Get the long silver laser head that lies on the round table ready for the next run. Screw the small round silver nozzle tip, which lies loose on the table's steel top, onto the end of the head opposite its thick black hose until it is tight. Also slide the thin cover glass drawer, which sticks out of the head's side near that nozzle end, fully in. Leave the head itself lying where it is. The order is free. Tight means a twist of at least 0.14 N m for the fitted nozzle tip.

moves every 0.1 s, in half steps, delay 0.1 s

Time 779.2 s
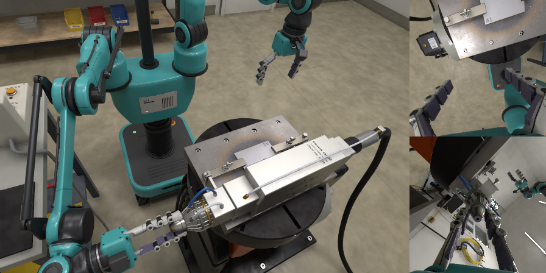C551 R494643297591498542472423557034e423609369 L569619411500600500407500462116e497532487

R499498502365504444500
R499498502365504444500
R499498502366504442500
R499498502368504442500
R499498502368504441500
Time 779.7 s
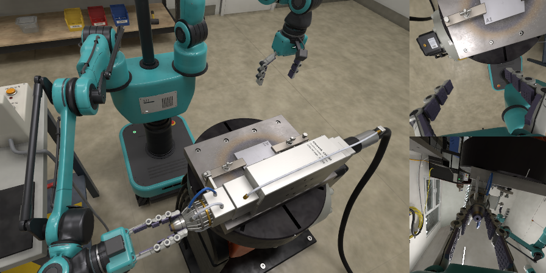C551 R494643297590499543458510590034e423610369 L569619411500600500407500462116e497532487

R499498502370504443500
R499498502381504447500
R497498501395504454500
R497498501418502462500
R497498501436502471500
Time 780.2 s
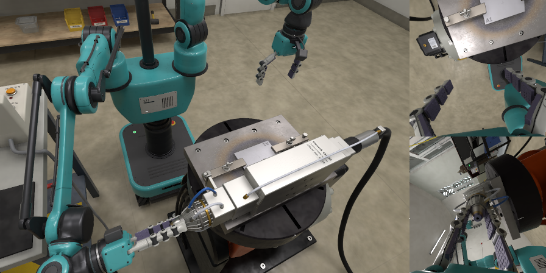C551 R494643297591500542477583550034e423608369 L569619411500600500407500462116e497532487

R497498501458500481500
hold
hold
hold
hold
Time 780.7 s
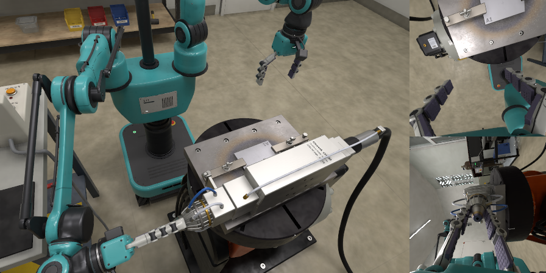C551 R494643297591499541487594531034e423608369 L569619411500600500407500462116e497532487

hold
R499496502500500500500
hold
hold
hold
R499496502500500500520
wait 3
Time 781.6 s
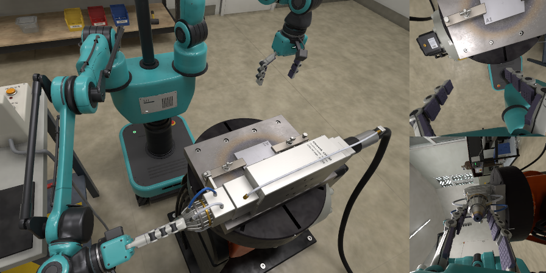C551 R494643297591499541487594531055e423608369 L569619411500600500407500462116e497532487

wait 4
R501496503498500499500
hold
hold
hold
R490494511497510501500
R481488525497520503500
R472482554496534505500
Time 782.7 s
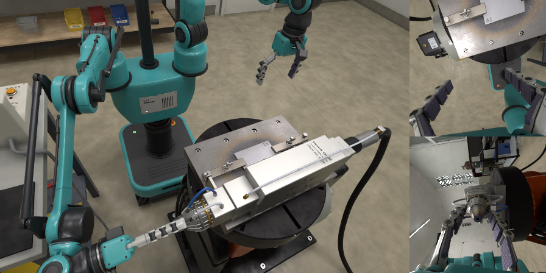C551 R494643297592500540487594530054e423602370 L569619411500600500407500462116e497532487

R471474581495544507500
R483474607495550509500
R497478622493550513500
R518484629493546513500
R533492628493540514500
